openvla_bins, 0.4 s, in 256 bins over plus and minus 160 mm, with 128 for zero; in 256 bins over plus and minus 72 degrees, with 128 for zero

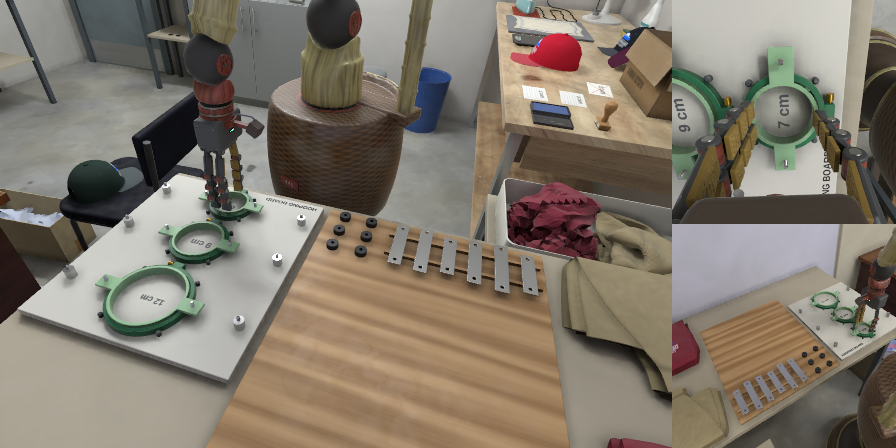R -233 -71 849, -5 77 64, 29 -60 74, 62. Base. Camera 559, 4 -77 -64

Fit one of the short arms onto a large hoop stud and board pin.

166 124 110 129 116 118 73 128 128 128
